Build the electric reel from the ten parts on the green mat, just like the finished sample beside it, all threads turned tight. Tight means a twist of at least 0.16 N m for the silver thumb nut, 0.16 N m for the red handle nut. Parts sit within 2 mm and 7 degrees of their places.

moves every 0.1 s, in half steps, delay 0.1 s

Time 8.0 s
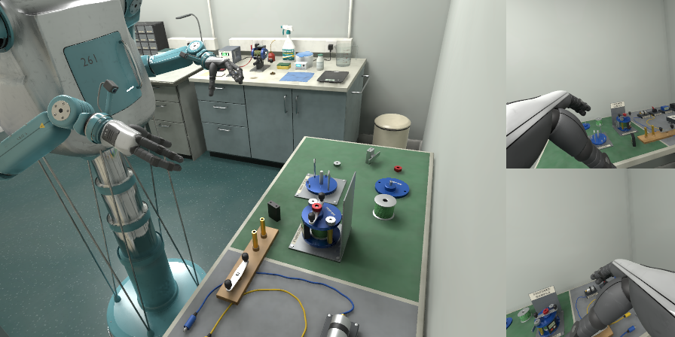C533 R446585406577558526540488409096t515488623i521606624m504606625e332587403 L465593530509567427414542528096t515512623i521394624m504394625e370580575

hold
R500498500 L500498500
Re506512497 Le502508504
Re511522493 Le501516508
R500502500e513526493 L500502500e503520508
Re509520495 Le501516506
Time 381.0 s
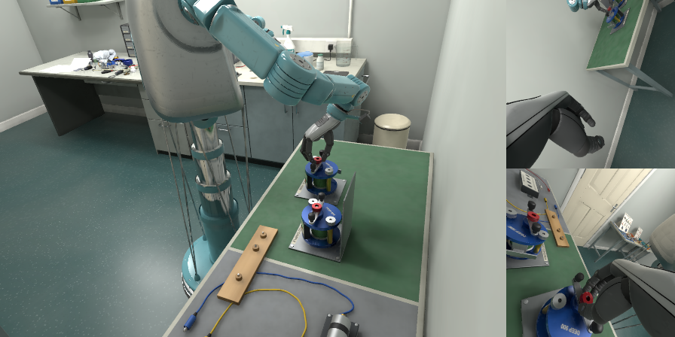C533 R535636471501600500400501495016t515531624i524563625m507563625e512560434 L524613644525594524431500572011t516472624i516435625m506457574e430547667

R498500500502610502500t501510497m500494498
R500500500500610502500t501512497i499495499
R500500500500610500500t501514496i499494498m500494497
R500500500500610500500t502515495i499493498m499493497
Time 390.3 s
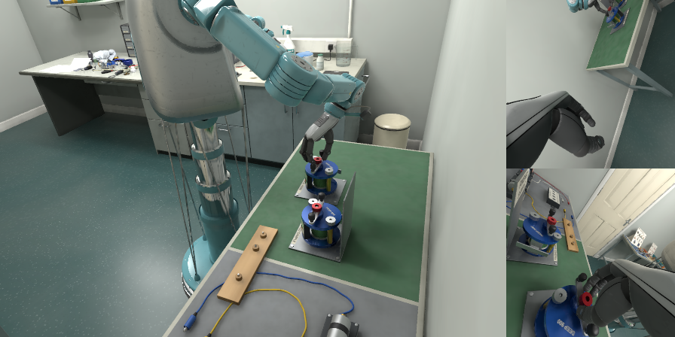C533 R535635471500600501407500464027t515526624i524568626m507568625e513561436 L524613644525594524431500572011t516472624i516435625m506457574e430547667

hold
Rt500502500i499496500m500497500
R498500500500502500500t500504500i499494500m500495500
R498500500500504500500t500504500i500494500
R500502500500506500500t500504500i500496500m500495500
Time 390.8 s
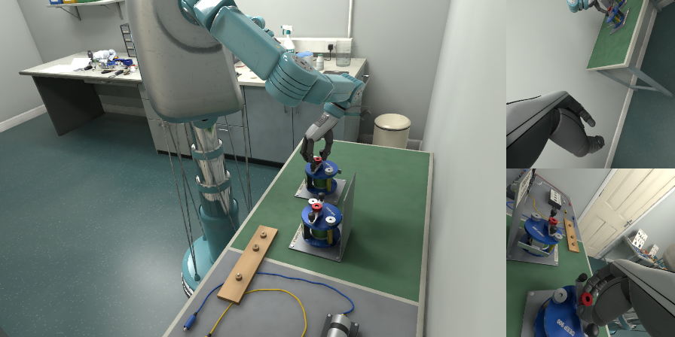C533 R535635471500600500407500464022t515528624i524565626m507565625e513561436 L524613644525594524431500572011t516472624i516435625m506457574e430547667

R500502500500510500500t500502500m500499500
R500502500500522500500t501508498i499496498m500497498
R500502500500556500500t501514496i499493497m499494497
R500502500500590500500t502516495i499493497m499493497
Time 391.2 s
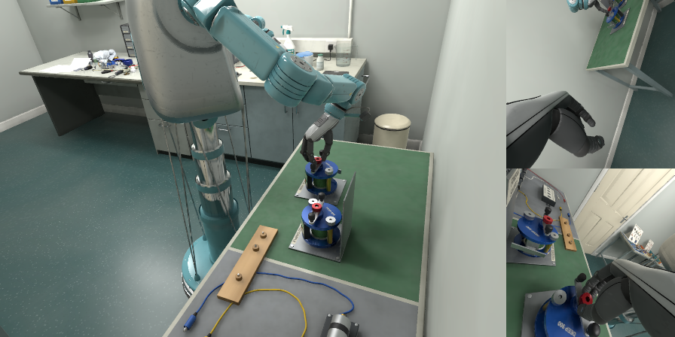C533 R535636471500600500404500473018t515530624i524562626m507563625e513561435 L524613644525594524431500572011t516472624i516435625m506457574e430547667

R500500500502608500500t502516495i499492497m499493497e470478458
R500500500502612500500i498492498
R500500500500612500500
R500500500500610500500
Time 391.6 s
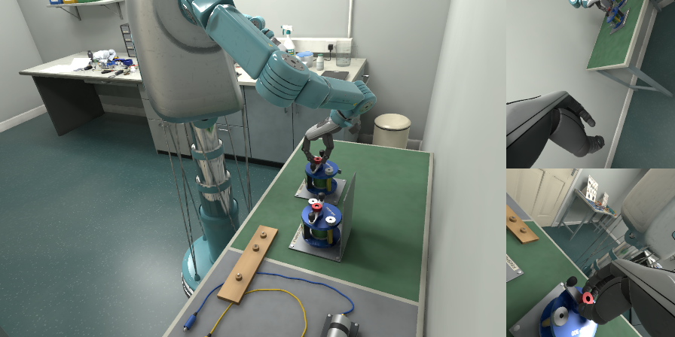C533 R535636471500600500410500544015t515531624i524561625m506562624e507558428 L524613644525594524431500572011t516472624i516435625m506457574e430547667

R500500500502610500500
R500500500502604500500
R502500500500566500500
hold
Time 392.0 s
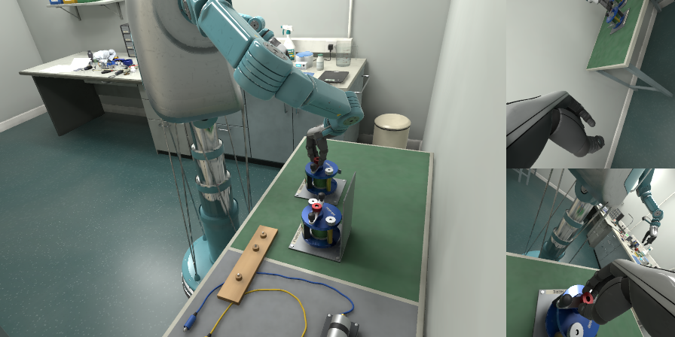C533 R535636471500600500469500595015t515531624i523561625m506562624e497548417 L524613644525594524431500572011t516472624i516435625m506457574e430547667

R502500500
hold
Rt501511497i499493498m500495499
R502498500500496498500t500504499i500498499m500498499
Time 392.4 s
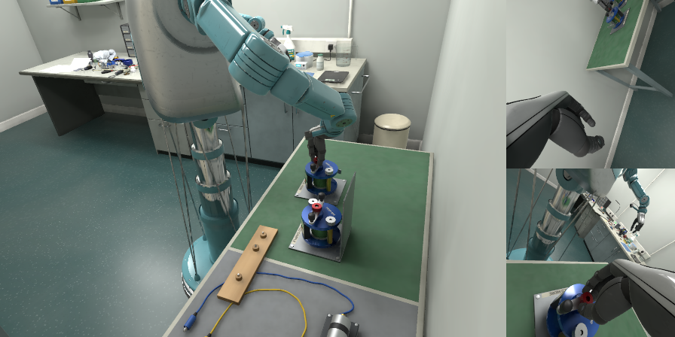C533 R535636471500600500479500598015t515531624i523562625m506562624e496546416 L524613644525594524431500572011t516472624i516435625m506457574e430547667

R502498500500488498500t500499500i500501500m500501500
R502500500500458500500t500499500i500501500
R500500500500426500500t500498500i499501500m500502500
R500500500500410500500t500498500i500502500m500503500e540544541
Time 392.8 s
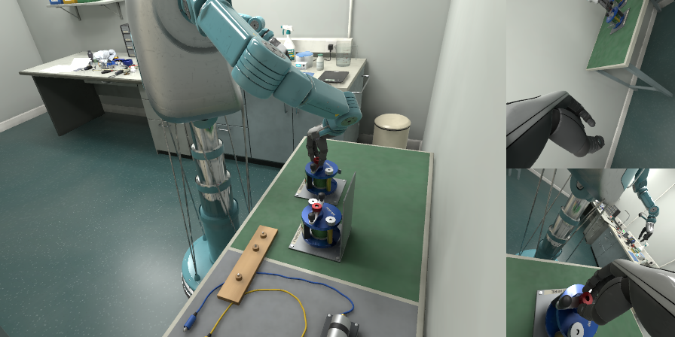C533 R535636471501600501459500591019t515530624i524564626m506563625e497548417 L524613644525594524431500572011t516472624i516435625m506457574e430547667

R500500500498408500500t500497500i500502500
R500500500498408500500t500498500
R498500500498408500500t500499500i500502500
R498500500498408500500m500501500
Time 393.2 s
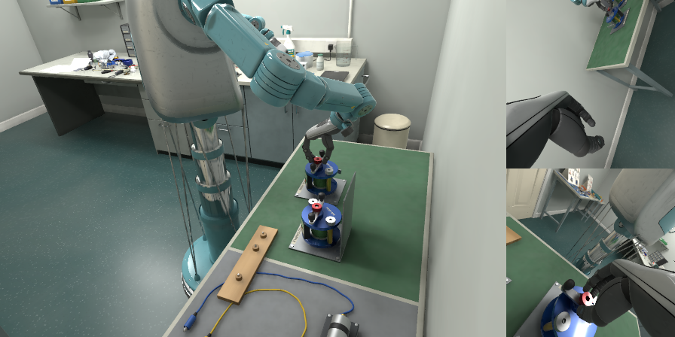C533 R535636471501600501411500545024t515527624i524566626m506566625e505557426 L524613644525594524431500572011t516472624i516435625m506457574e430547667

R500500500498408500500t500499500m501501500
R500500502498408500500m501501500
R500500502498414500500
R500500500500446500500
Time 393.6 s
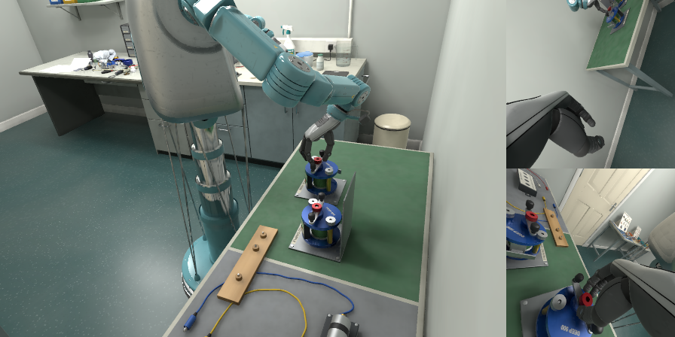C533 R535635471501600501402501479026t515526624i524567626m506567625e512561434 L524613644525594524431500572011t516472624i516435625m506457574e430547667

hold
hold
hold
hold
hold
